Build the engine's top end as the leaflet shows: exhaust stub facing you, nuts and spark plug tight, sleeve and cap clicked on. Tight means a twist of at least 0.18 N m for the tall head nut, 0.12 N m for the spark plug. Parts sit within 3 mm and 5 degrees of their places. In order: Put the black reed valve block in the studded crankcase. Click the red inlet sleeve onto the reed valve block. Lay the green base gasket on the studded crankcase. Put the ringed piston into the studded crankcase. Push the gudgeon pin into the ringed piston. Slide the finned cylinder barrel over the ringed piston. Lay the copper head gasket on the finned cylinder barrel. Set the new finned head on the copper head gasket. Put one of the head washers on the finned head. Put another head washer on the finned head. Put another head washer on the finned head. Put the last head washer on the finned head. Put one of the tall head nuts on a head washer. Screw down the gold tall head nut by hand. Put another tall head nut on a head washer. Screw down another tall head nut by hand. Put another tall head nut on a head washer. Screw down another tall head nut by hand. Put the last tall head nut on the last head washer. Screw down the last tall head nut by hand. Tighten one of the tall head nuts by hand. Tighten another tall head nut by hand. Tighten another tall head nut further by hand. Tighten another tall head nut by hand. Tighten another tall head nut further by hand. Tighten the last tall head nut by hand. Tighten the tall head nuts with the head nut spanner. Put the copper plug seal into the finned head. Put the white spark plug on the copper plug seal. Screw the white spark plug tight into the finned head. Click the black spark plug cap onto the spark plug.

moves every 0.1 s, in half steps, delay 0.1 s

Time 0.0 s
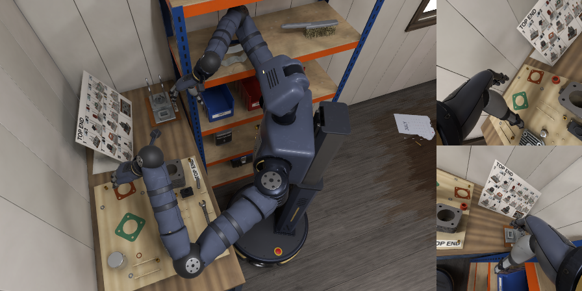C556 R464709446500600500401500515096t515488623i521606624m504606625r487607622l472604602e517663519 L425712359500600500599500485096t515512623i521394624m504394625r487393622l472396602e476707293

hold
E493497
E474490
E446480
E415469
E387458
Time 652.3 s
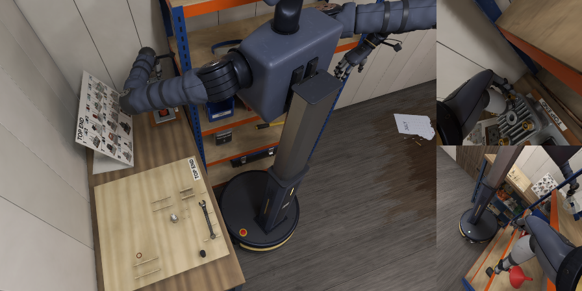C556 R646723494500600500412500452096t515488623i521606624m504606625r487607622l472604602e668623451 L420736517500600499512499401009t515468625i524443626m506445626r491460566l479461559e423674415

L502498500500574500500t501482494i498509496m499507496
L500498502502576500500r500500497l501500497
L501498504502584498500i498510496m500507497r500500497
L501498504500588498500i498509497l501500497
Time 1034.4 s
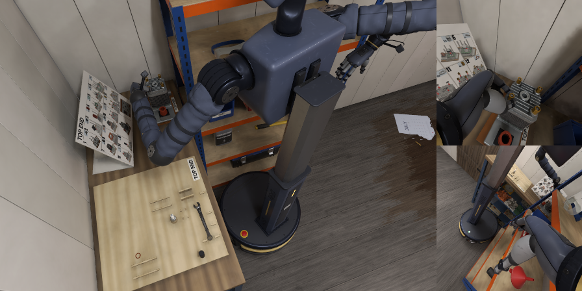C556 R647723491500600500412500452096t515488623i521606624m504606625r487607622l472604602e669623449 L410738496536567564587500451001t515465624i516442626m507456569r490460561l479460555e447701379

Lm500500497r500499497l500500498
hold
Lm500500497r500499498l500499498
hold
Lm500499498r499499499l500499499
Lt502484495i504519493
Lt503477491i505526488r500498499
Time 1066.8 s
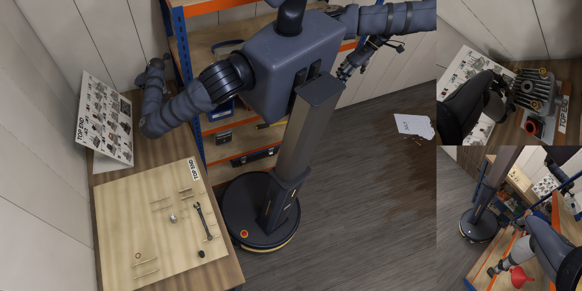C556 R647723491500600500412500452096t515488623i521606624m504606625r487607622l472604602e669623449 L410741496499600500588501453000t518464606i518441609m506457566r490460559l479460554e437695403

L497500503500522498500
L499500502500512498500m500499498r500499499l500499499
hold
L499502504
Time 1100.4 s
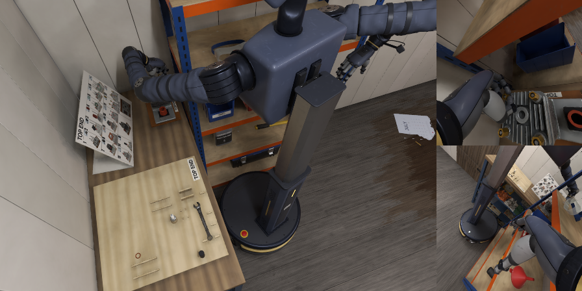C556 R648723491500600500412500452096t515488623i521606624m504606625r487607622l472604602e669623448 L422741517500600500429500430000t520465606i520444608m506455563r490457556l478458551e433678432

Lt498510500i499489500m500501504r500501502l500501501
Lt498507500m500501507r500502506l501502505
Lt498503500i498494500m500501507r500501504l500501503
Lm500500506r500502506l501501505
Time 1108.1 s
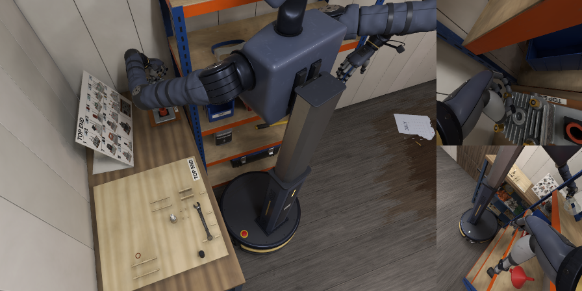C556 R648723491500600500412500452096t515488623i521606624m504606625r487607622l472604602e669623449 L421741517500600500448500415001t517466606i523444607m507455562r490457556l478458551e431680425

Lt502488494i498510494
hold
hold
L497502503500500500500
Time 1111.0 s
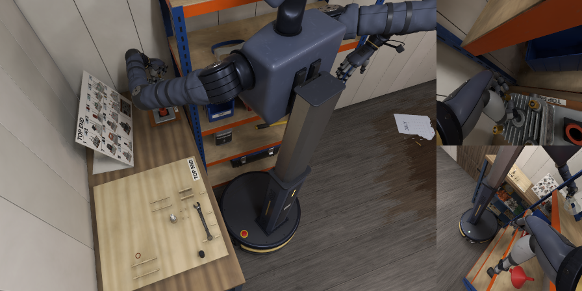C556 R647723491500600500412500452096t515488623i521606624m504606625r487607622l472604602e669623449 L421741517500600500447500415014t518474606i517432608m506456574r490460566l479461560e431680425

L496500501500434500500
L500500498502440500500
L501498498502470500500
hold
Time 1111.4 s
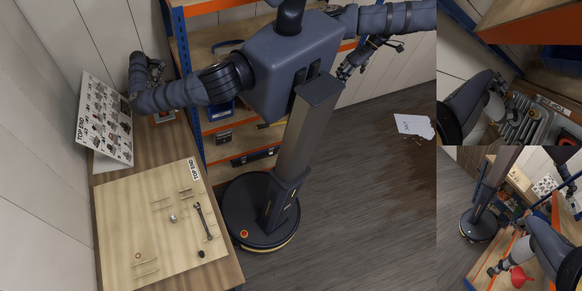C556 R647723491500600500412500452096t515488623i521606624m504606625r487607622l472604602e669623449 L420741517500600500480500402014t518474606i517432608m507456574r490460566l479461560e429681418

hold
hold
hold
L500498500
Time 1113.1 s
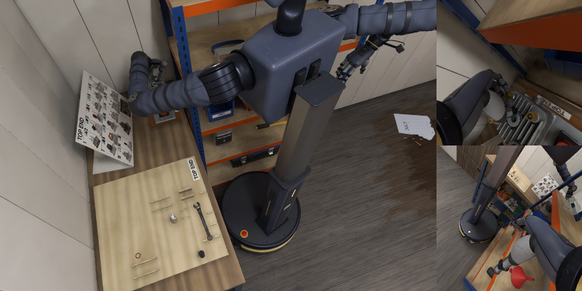C556 R647723491500600500412500452096t515488623i521606624m504606625r487607622l472604602e669623449 L420741517500600500484500401005t518468607i519440608m507456574r490460566l479461560e429681417

Lt500496500i500499500
Lt500499499i500503499
Lt501496497i502508497m499500497r500500497l500500498
Lt501492495i502512494
Lt501491495m500500497r500500497l501500497
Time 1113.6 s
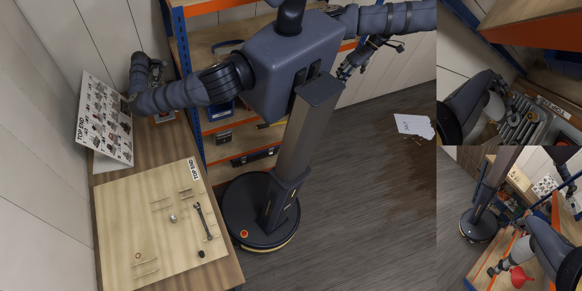C556 R647723491500600500412500452096t515488623i521606624m504606625r487607622l472604602e669623449 L420741517500600500484500401002t518466606i518442608m507456573r490460566l479461559e429681417

Lt501489495i502512494m500500497r500500497
Lm500500497r500500497l501499497
Lm500500497r500500497
Lm500500497r500500497l500500498
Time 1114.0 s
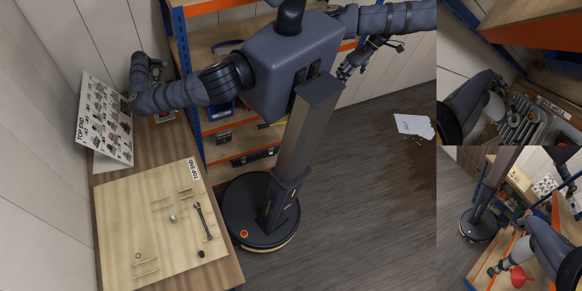C556 R647723491500600500412500452096t515488623i521606624m504606625r487607622l472604602e669623449 L420741518500600500484500401002t518466606i518442608m506456569r490460562l479461556e429681417

Lm500500497r500499497l500500498
hold
Lm500500497r500499498l500499498
L500502498500506500500t502484491i504517489m500499498r500499499
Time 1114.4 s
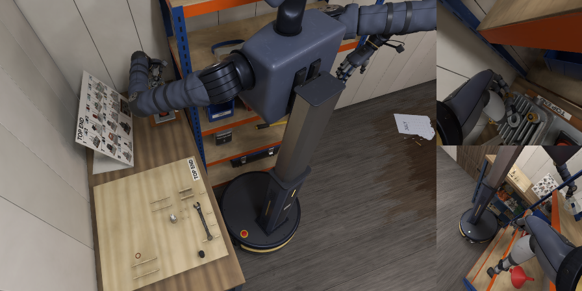C556 R647723491500600500412500452096t515488623i521606624m504606625r487607622l472604602e669623449 L420741518500600500484500401002t518466607i518443609m506456565r490459558l479460553e429681417

L500502498500518500500t503479486i505521484r500499499l500499499
L500502498500526500500t502478486l500499499
L502502500500528500500i505522484m500500499r499499499
L502502500500522500500
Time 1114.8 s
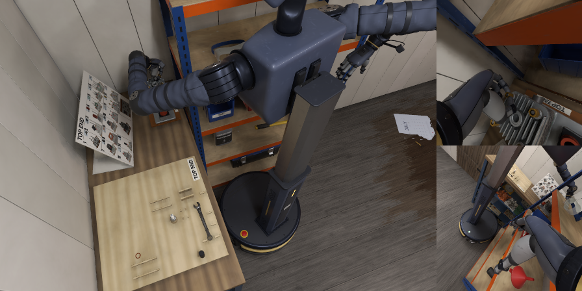C556 R647723491500600500412500452096t515488623i521606624m504606625r487607622l472604602e669623449 L420741518500600500473500404002t519466606i518442608m506455563r490458557l478459551e430681419

hold
hold
hold
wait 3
L501502498498512500500
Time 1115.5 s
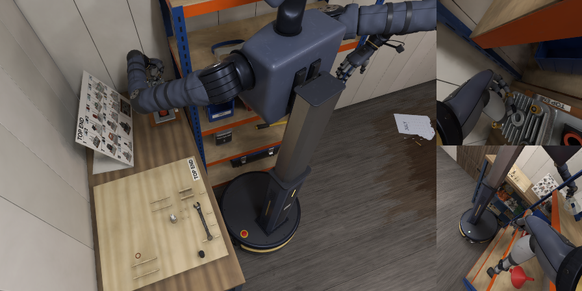C556 R647723491500600500412500452096t515488623i521606624m504606625r487607622l472604602e669623449 L420741518500600501464500407002t519466606i518442609m506455563r490458556l478459551e430681421

L502502500498524500500
L502502500500530500500
L502502500500528500500
L502502500500518500500
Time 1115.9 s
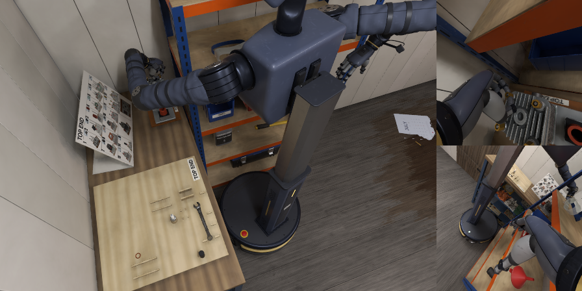C556 R647723491500600500412500452096t515488623i521606624m504606625r487607622l472604602e669623449 L420741518500600500449500414002t519466607i518442609m506455563r490458556l478459551e431680425

hold
Li505523483r500499499
hold
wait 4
L501502498500512500500
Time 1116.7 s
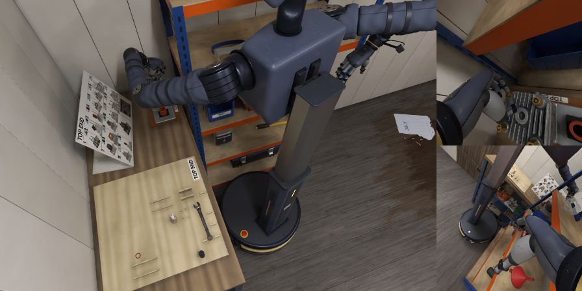C556 R647723491500600500412500452096t515488623i521606624m504606625r487607622l472604602e669623449 L420741518500600501445500416002t519466607i518442609m506455563r490457556l478459551e432680427

L502502500500524500500
L502502500498528500500
L502502500498528500500
L504502499500518500500
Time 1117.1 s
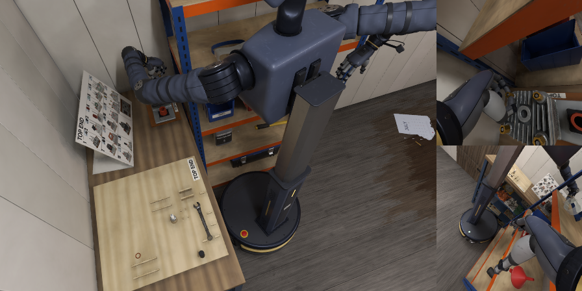C556 R647723491500600500412500452096t515488623i521606624m504606625r487607622l472604602e669623449 L420741518500600500433500426002t520466607i518442609m506455563r490457556l478459551e433679431

hold
hold
Lt498477485i506523481
hold
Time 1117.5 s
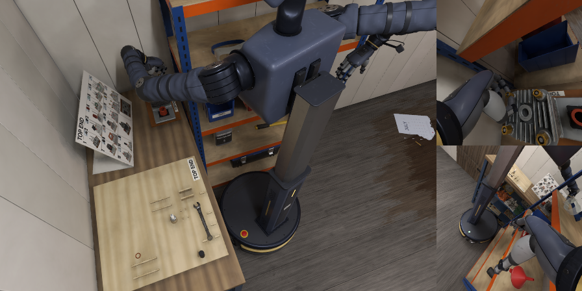C556 R647723491500600500412500452096t515488623i521606624m504606625r487607622l472604602e669623449 L420741518500600501429500429002t521466607i518442609m506455563r490457556l478459551e434678434

hold
L503502497500514500500
L503502497500526500500
L502502500498528500500
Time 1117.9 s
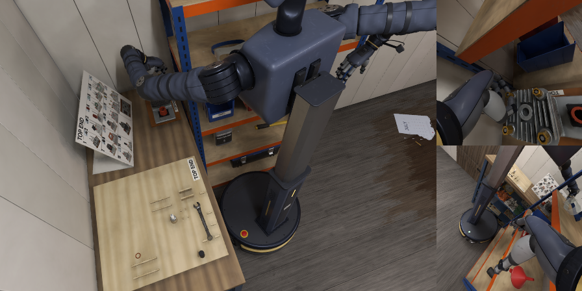C556 R647723491500600500412500452096t515488623i521606624m504606625r487607622l472604602e669623449 L420741518500600501427500432002t521466607i518442609m506455563r490457556l478459551e434678435

L502502500498526500500
L502502500500518500500
hold
hold
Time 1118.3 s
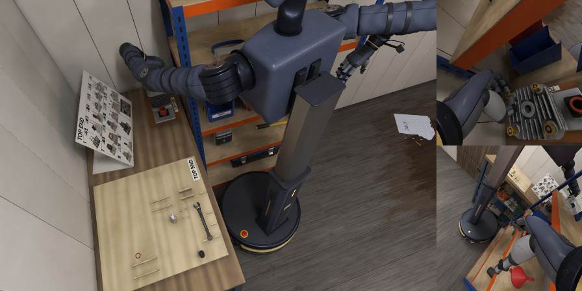C556 R647723491500600500412500452096t515488623i521606624m504606625r487607622l472604602e669623449 L420741518500600500416500445003t521466607i518442609m506455563r490457556l478459551e437675443

Lt497477485
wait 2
Lt497488494i503514492
Lt501500500i500501500
Lt500502500i500499500
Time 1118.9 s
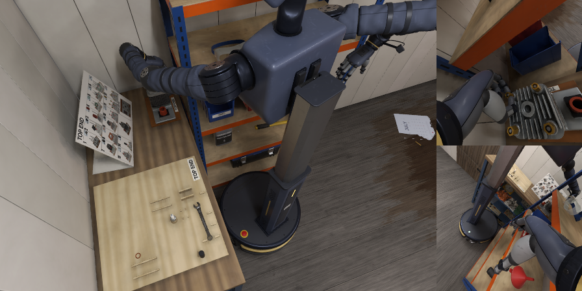C556 R647723491500600500412500452096t515488623i521606624m504606625r487607622l472604602e669623449 L420741518500600500416500446003t521467607i518442609m506455563r490457556l478459551e437675443

Lt500503500i499497500
Lt500504500i500496499
Lt499507500i499491499m500501503r500501502l500501501
L500500500t497504499m500501507r500503503l501503503
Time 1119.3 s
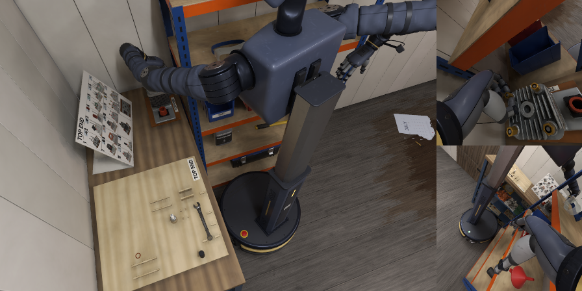C556 R647723491500600500412500452096t515488623i521606624m504606625r487607622l472604602e669623449 L421741518500600500416500446007t521470607i518439609m506455563r490457556l478459551e437675443

Lm500502507r500501505l501502505
Lt498500500m500500506r500501503
Lt499500500i500500499m500500505r500500502l500500502
Lt499500500r500500502l500500502
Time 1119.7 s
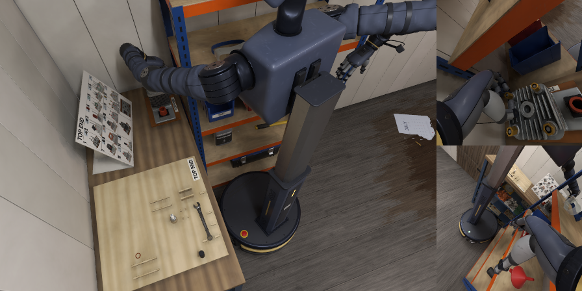C556 R647723491500600500412500452096t515488623i521606624m504606625r487607622l472604602e669623449 L421741518500600500416500446014t518474606i517432608m506457570r490459561l479461555e438675443

Lr500500502
Lr500500502
Lr500500502l501500502
Lr500500502
Lr500500502
Ll500500501
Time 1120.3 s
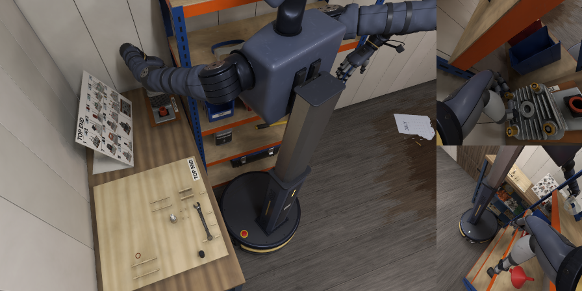C556 R647723491500600500412500452096t515488623i521606624m504606625r487607622l472604602e669623449 L421741518500600500416500446014t517474606i517432607m506457574r490459565l479461559e437675443

L499500496r500501501
L496500491
L496500491498484500500
L499500494500454500500
L499500496500430500500
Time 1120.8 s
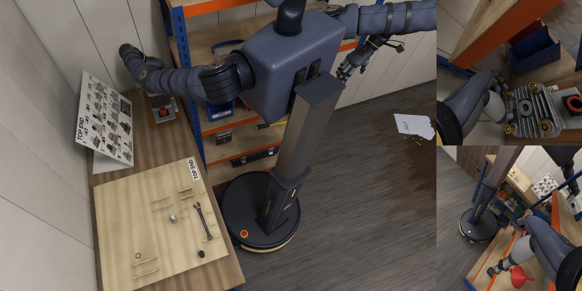C556 R647723492500600500412500452096t515488623i521606624m504606625r487607622l472604602e669623449 L420741517499600500419499442014t517474606i517432607m506457574r490460566l479461559e436676440

L499500496501420498500e471520408
L500500500502416500500
L502500500502416500500e489516435
L505500503502416500500e511540450
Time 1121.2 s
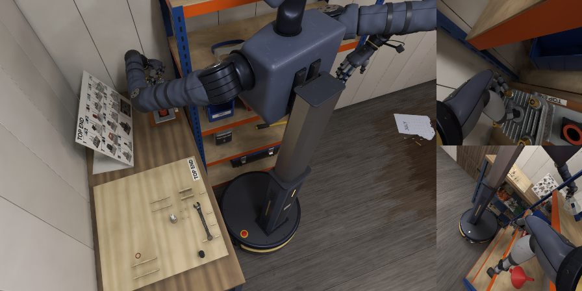C556 R647723491500600500412500452096t515488623i521606624m504606625r487607622l472604602e669623449 L419741516500600499463499407014t517474606i517432607m506457574r490460566l479461559e430681421

L502500501502416500500e532558468
L500500500502414500500
L498500499500426500500
L498500500500458500500
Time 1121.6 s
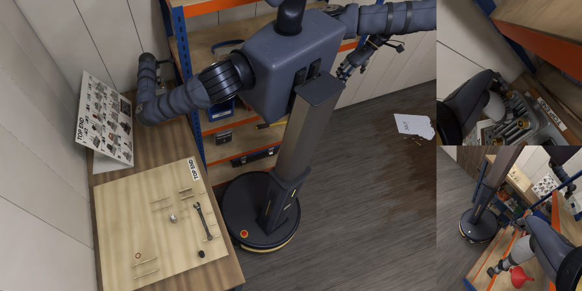C556 R647723491500600500412500453096t515488623i521606624m504606625r487607622l472604602e669623449 L420741516500600501524501403014t517474606i517432607m506457574r490460566l479461559e435690413

hold
hold
hold
hold
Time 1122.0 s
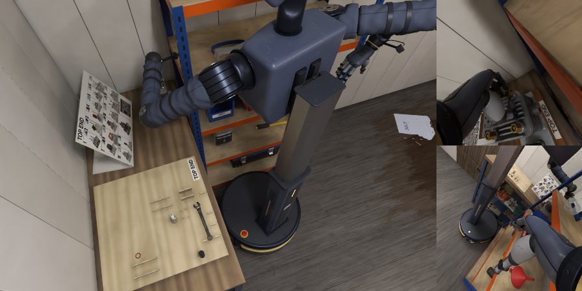C556 R647723491500600500412500452096t515488623i521606624m504606625r487607622l472604602e669623449 L420741516500600501542501409014t517474606i517432607m506457574r490460566l479461559e436692413

hold
hold
L502500501
hold
hold
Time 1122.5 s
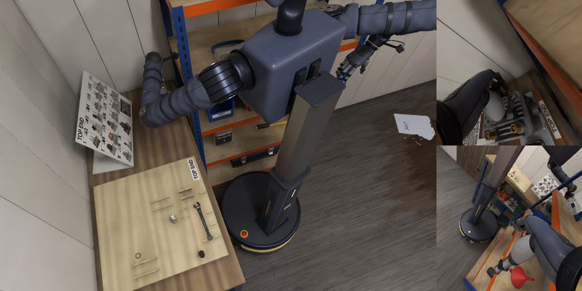C556 R647723491500600500412500452096t515488623i521606624m504606625r487607622l472604602e669623449 L420741516500600501542500409014t517474606i517432607m506457574r490460566l479461559e436692414

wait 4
Lt500495500i500505500
hold
Li500505500
Li501505500
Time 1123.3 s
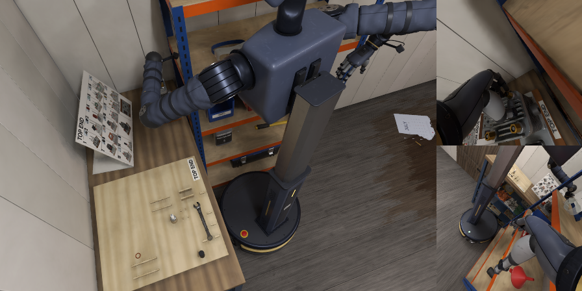C556 R647723491500600500412500452096t515488623i521606624m504606625r487607622l472604602e669623449 L420741517500600501542501409009t517470606i518436608m506457574r490460566l479461559e436692414

Lt500499500i501505500
Lt500498500i501505500
Lt500497500i500499500
Lt500497500
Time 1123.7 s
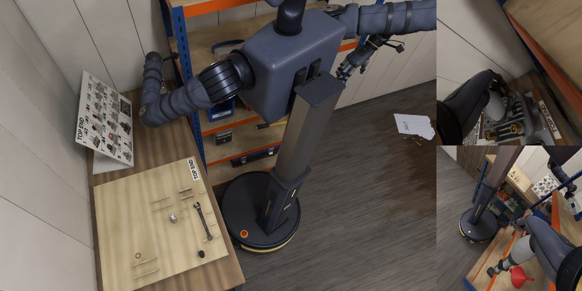C556 R647723491500600500412500452096t515488623i521606624m504606625r487607622l472604602e669623449 L420741517500600501542501409005t517468606i518439608m506457574r490460566l479461559e436692414

Lt500497500
L502500500t500497500
Lt500497500
Lt500501499i500502499
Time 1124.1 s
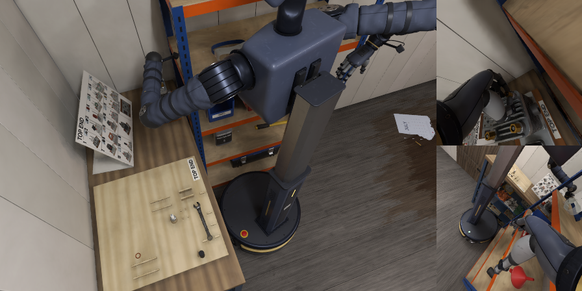C556 R647723491500600500412500452096t515488623i521606624m504606625r487607622l472604602e669623449 L420741516500600501542500409003t517465607i518438608m506457574r490460566l479461559e437692414

L500500500t501497497i501506497m500500498r500499498l500499498
Lt501493495i501510495m500500497r500500497l501500497
Lt501491495i501510495m500500497r500500497l501500497
Lm500500497r500500497l501499497
Lm500500497r500500497l501500498
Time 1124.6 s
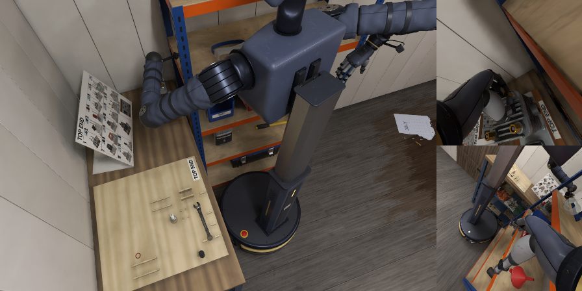C556 R647723491500600500412500452096t515488623i521606624m504606625r487607622l472604602e669623449 L420741517500600501542500409001t518464605i518440607m506457571r490460563l479461556e437692414

Li502510495m500500497r500500497l500500498
Lm500500497r500500497l500500498
hold
L500498498m500500497r500499498l500499498
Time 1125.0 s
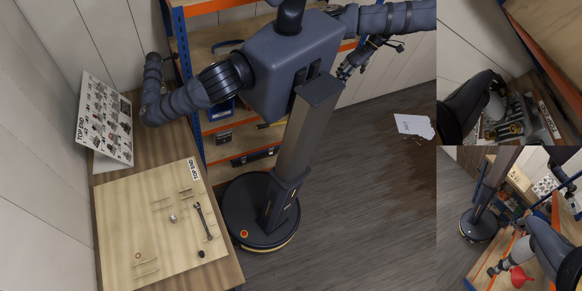C556 R647723491500600500412500452096t515488623i521606624m504606625r487607622l472604602e669623449 L420741517500600501542500409001t518464606i518440607m506457566r490460559l479460553e437692414

hold
hold
L500498500500510500500t502484490i503516490m500499499r500498499l500499500
L500498500500520500500t504475482i506524482
L500498500500524500500t504473480i506526480l500499499
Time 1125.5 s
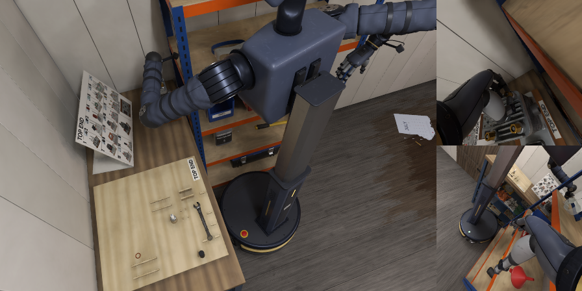C556 R647723491500600500412500452096t515488623i521606624m504606625r487607622l472604602e669623449 L420741517500600500539500408001t518464606i519440608m506456564r490459557l478459552e436692414

L502498500500522500500t503472479i506527479m500499499r499499499
L500498500500514500500
Li507528478
Lt503473478i507528477
